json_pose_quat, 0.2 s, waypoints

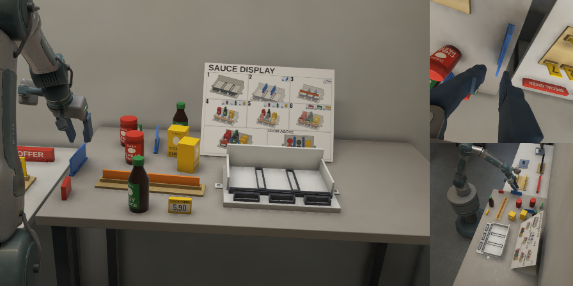R 583 -268 96, 41 -29 -87, 57 82 0, 30. Base. Camera -615 10 581, 78 -49 -38, -51 -86 5
{"arm": {"position": [0.583, -0.268, 0.096], "rotation": [0.245, 0.288, 0.922, -0.078], "gripper": 0.030}, "base": [0.000, 0.000, 0.000]}

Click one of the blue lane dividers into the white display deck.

{"arm": {"position": [0.582, -0.268, 0.082]}}
